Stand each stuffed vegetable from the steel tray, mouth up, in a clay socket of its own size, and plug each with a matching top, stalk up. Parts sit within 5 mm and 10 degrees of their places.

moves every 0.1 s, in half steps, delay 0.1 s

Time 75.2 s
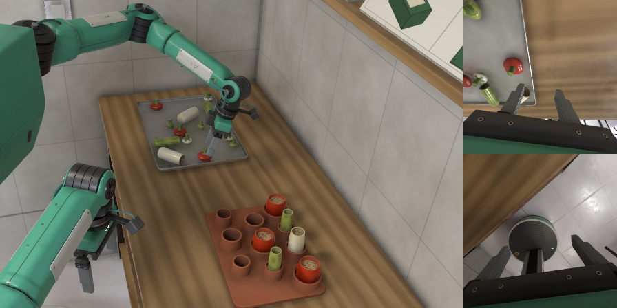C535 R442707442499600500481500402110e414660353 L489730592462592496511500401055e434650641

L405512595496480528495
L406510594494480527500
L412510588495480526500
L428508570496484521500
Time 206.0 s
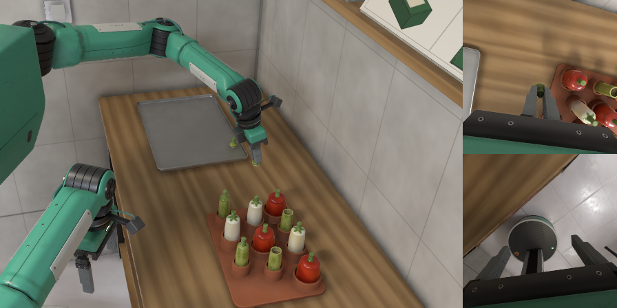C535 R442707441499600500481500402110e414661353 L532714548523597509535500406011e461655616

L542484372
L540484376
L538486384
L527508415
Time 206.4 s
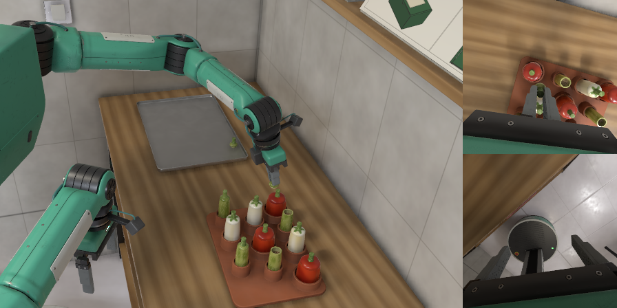C535 R442707441499600500481500402110e414661353 L542711520523597509535500406011e475656592

L516526450
L505522482
hold
L498498503
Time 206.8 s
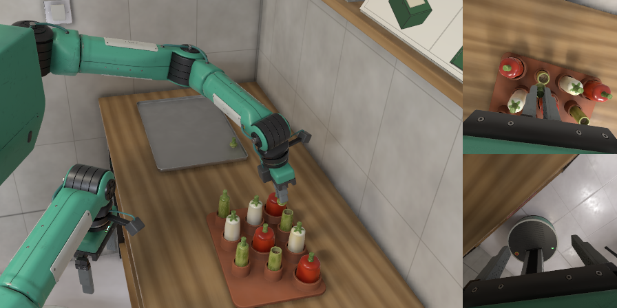C535 R442707441499600500481500402110e414661353 L544715513524597509534500406011e477658585

hold
hold
hold
L497500501
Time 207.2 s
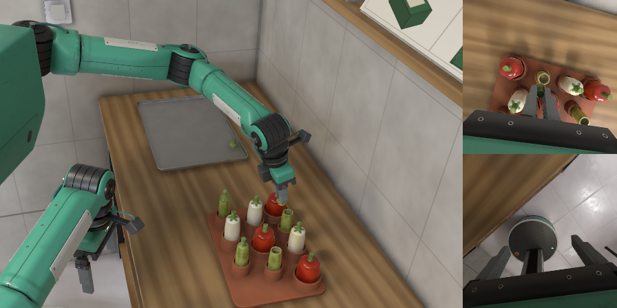C535 R442707441499600500481500402110e414661353 L544715513524597509534500406011e477658585

L498500503
hold
hold
hold
L516508498
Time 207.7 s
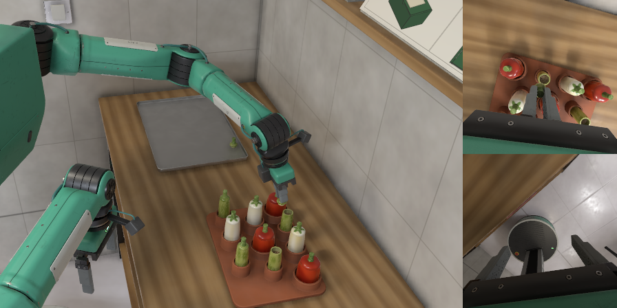C535 R442707441499600500481500402110e414661353 L544715514524597509534500406011e476659585

L531518496
L524520496
L508518498
L500516500
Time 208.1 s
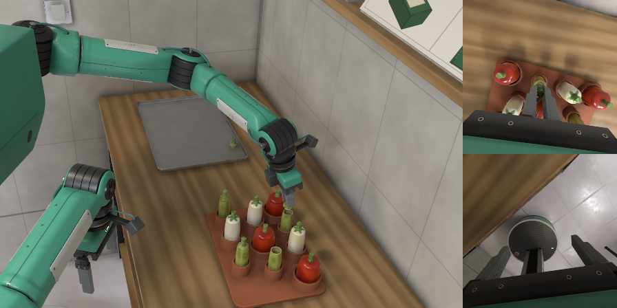C535 R442707441499600500481500402110e414661353 L549719513523597509535500406011e477660581

L497514501
L497514501
L497514501
L497508501
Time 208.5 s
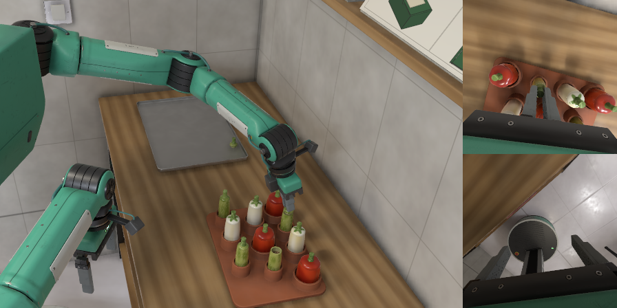C535 R442707441499600500481500402110e414661353 L549723513524597509534500406011e477662581

L497500501500500500511
hold
hold
hold
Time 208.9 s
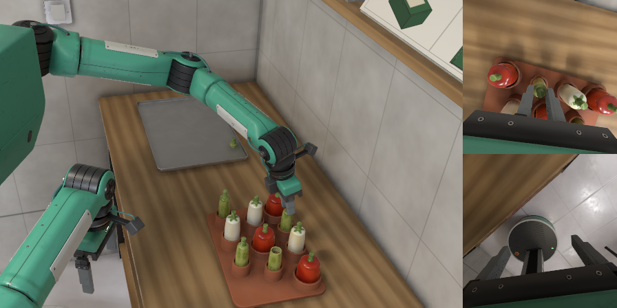C535 R442707441499600500481500402110e414661353 L549723513524597509534500406022e477662581

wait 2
L496474502
L495454511
L485458545
L472478584500502500500
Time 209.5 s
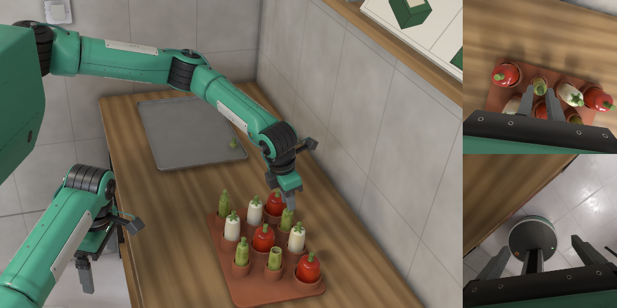C535 R442707441499600500481500402110e414661353 L548718515524597509534500406022e476659586

L464498610
L461514618500502500503e456492598
L462520616e449494593
L462520616500502500500
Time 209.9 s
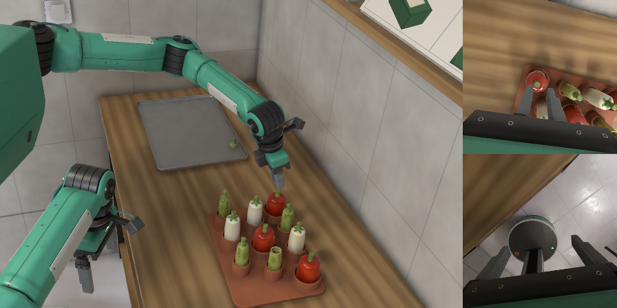C535 R442707442499600500481500402110e414660353 L541718539524597509533500406025e466658608

L461520615
L461520618500502500500
L462520616
L461520615502502501500
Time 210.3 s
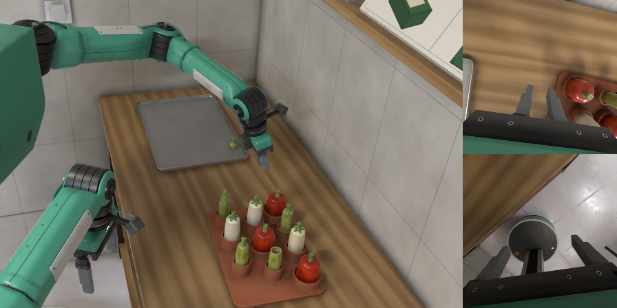C535 R442707441499600500481500402110e414660353 L533723564525597508532500405025e451656627

L461520615
L461520618500502500503
L461520618
L461518615500502500500
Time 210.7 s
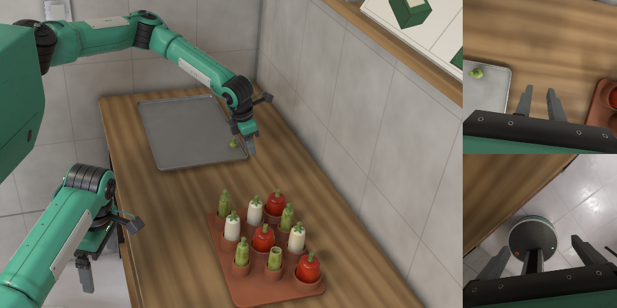C535 R442707442499600500481500402110e414660353 L525728590525597508530500405028e435653640

L463518612500502500500
L465516606500502500500
L472512584
L479508562501502498500
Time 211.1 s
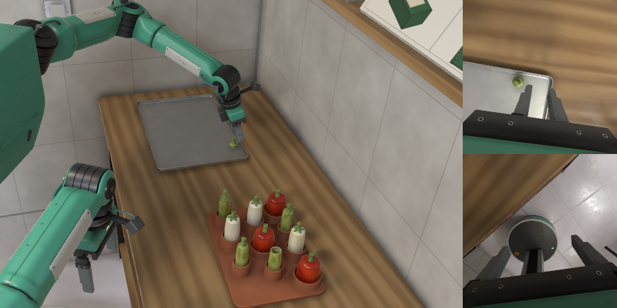C535 R442707442499600500481500402110e414660353 L518733614525597507529500404028e422648647

L488504530
hold
hold
hold
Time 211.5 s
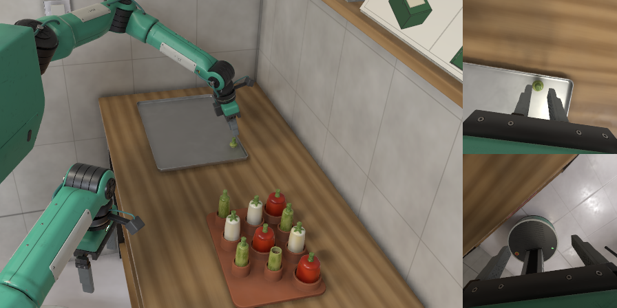C535 R442707442499600500481500402110e414660353 L516734620525597507528500404028e420647648

hold
L499496497
hold
L498496496
hold
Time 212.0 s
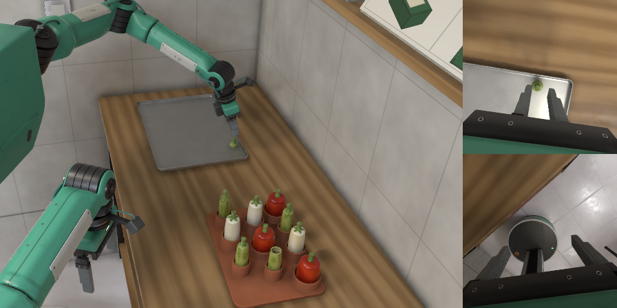C535 R442707442499600500481500402110e414660353 L516734620525597507528500404028e420647648

hold
hold
L497522501
L498546503
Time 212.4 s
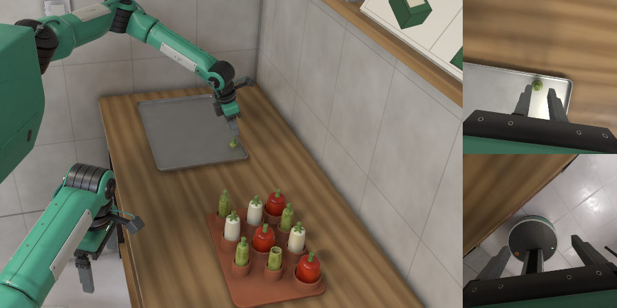C535 R442707442499600500481500402110e414660353 L516736620525596507528500404028e421648648

L496550502
L497538501e514510493
L498520499e510504495
Le510504495
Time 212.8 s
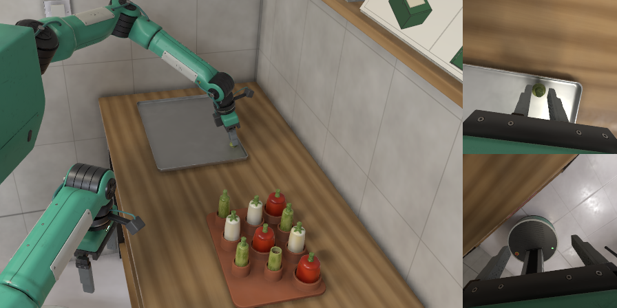C535 R442707442499600500481500402110e414661353 L516745621525597507528500404028e423650646

L496500499
hold
hold
L498496499500500500480
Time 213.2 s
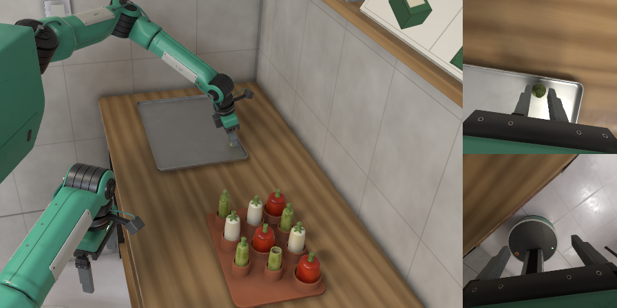C535 R442707442499600500481500402110e414660353 L516745621525597507528500404028e423650646

hold
hold
hold
hold
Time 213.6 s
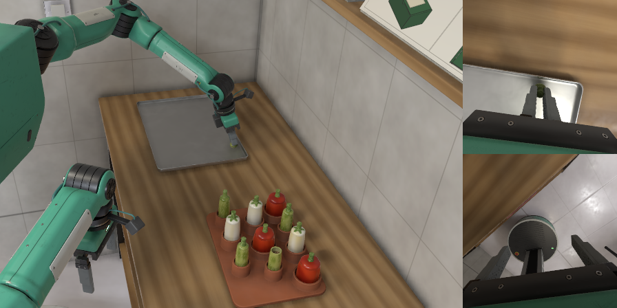C535 R442707442499600500481500402110e414660353 L516745621525597507528500404011e423650646

L498498499500500500496
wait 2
L498472499
L498440496
L498410489
L501390477
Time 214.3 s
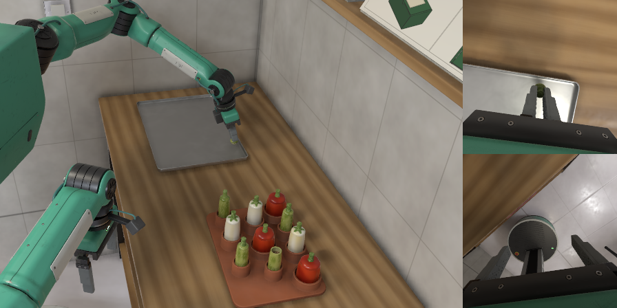C535 R442707442499600500481500402110e414660353 L516737620525597507528500404011e420647648

L504390450
L509404420
L514434394500502500500
L516460377e566512469
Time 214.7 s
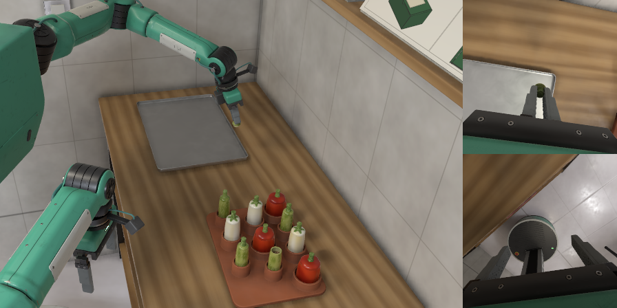C535 R442707442499600500481500402110e414660353 L517715607526596507528500404011e424646647

L515480371
L514486368500502500500
L511492369
L514490368500502500500
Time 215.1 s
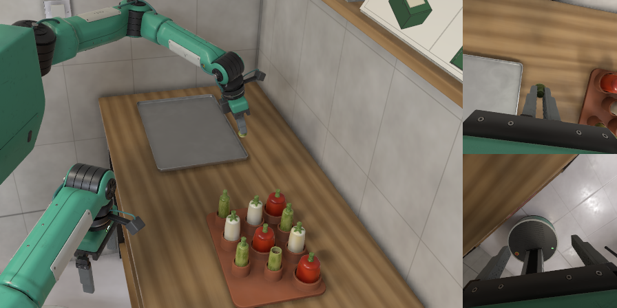C535 R442707442499600500481500402110e414661353 L521711579525596507526500404011e440650637

L515490367
L514490368500502500500
L513490370e579512415
L514490368
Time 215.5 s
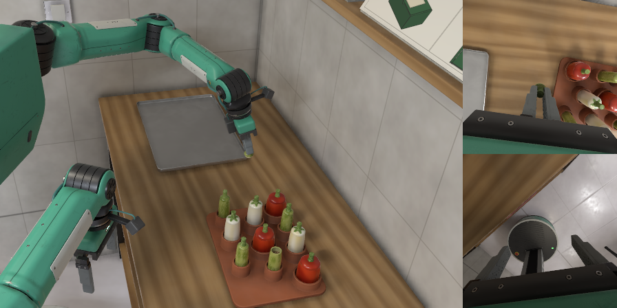C535 R442707442499600500481500402110e414661353 L525709550525597507525500403011e458654620

L515490371500502500500
L513490370
L514488368
L513490370498502499500
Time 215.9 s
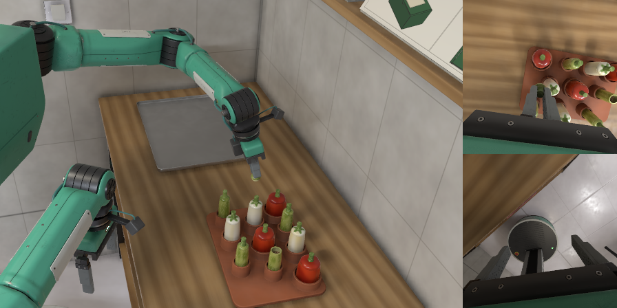C535 R442707441499600500481500402110e414661353 L528707522525597507525500403011e472656598

L514490373
L515492371
L512502374
L511516388499502497500
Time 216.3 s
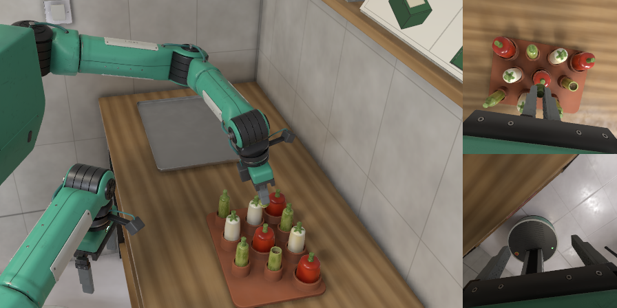C535 R442707441499600500481500402110e414661353 L532706493525597506524500403011e480657572

L508536429
L501548472
L499534497
hold
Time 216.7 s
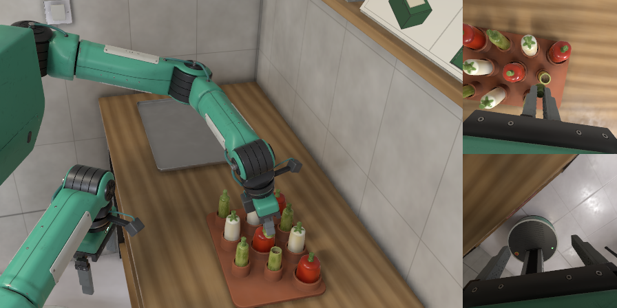C535 R442707441499600500481500402110e414661353 L533714480526596506523500403011e480661562

hold
hold
hold
hold
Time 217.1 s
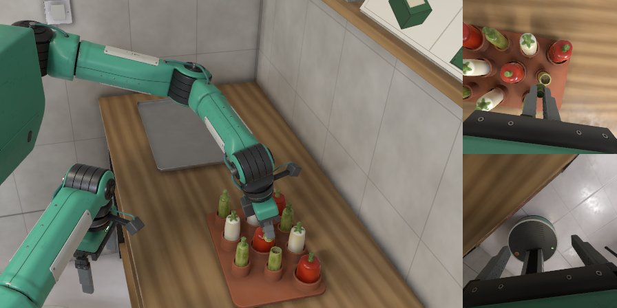C535 R442707441499600500481500402110e414661353 L533715480526596506523500403011e480661562

L498498506
hold
L498500503
hold
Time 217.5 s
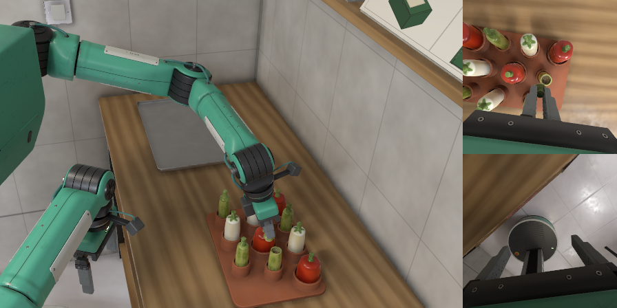C535 R442707441499600500481500402110e414661353 L533715480526596506523500403011e480661563

hold
hold
L516506494
L532516487
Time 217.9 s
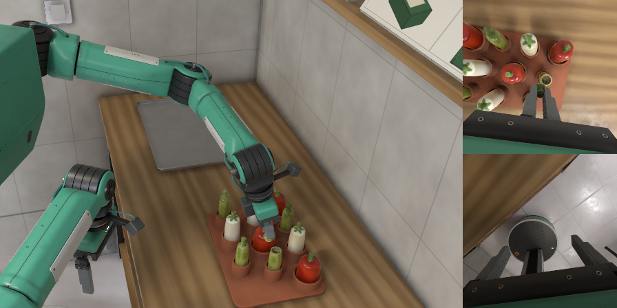C535 R442707441499600500481500402110e414661353 L535715480526596506523500403011e480661561

L526522489
L510520495
L499516502
L498514503500500500500
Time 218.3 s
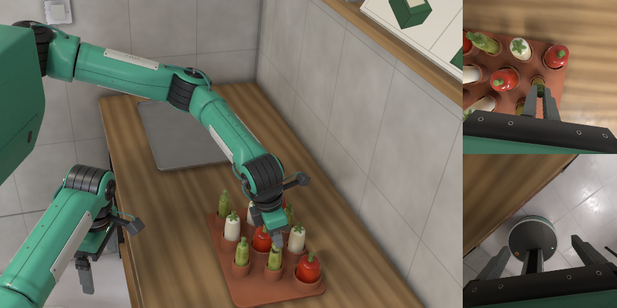C535 R442707441499600500481500402110e414661353 L539720478526597506523500403011e480663557

L498516503
L497514501
L497508501
L497502501500500500511
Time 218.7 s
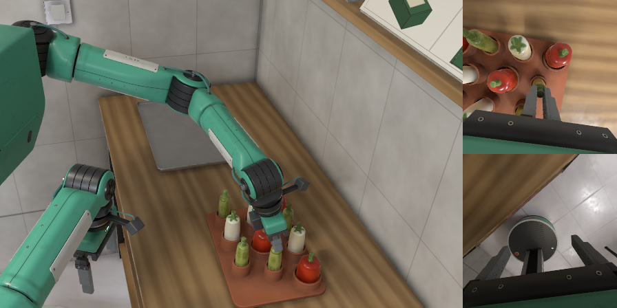C535 R442707441499600500481500402110e414661353 L539723478525597506523500403011e480664557

hold
hold
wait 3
L498474503
L498448503500500500508
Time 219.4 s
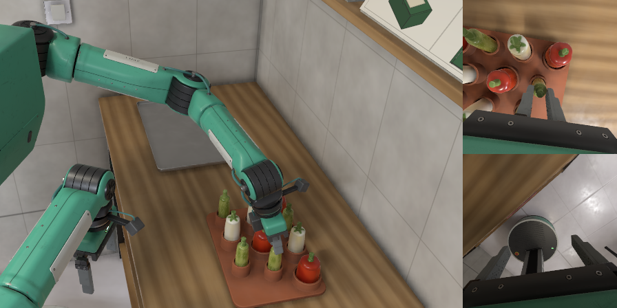C535 R442707441499600500481500402110e414661353 L538723478525597506523500403022e480663557

L498418511
L495398523500500500525
L492396545
L490408563500500500519e502452559
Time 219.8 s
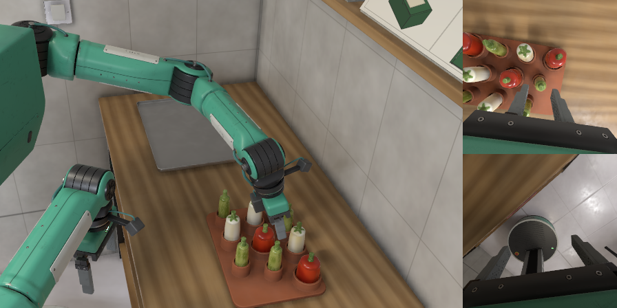C535 R442707441499600500481500402110e414661353 L538705481525597506523500403055e482654563

L491428561
L493452548
L495476526
hold
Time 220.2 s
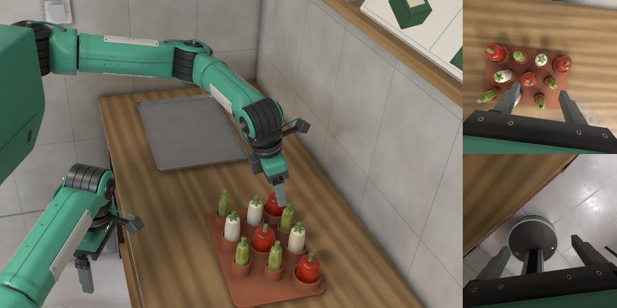C535 R442707441499600500481500402110e414661353 L537691493526596506523500403070e481648573

L497498501
hold
hold
hold
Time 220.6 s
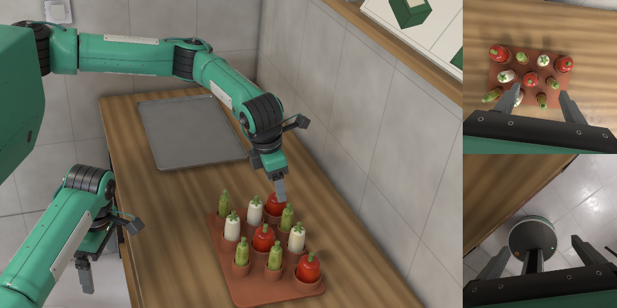C535 R442707441499600500481500402110e414661353 L536691493525597506523500403070e481648573

hold
hold
hold
hold
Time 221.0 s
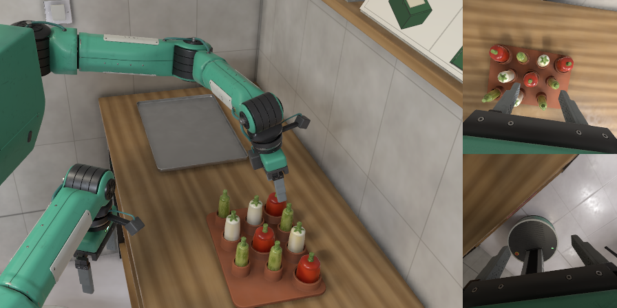C535 R442707441499600500481500402110e414661353 L536691493525597506523500403070e481648573

hold
hold
hold
hold
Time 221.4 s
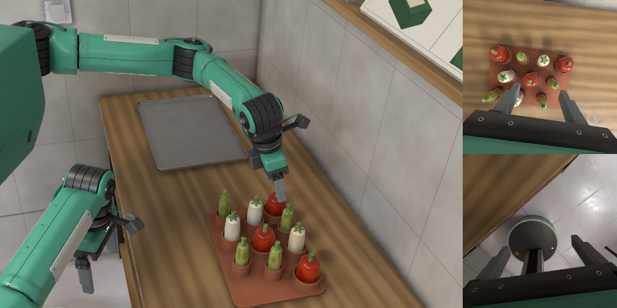C535 R442707441499600500481500402110e414661353 L536691493525597506523500403070e481648573

done
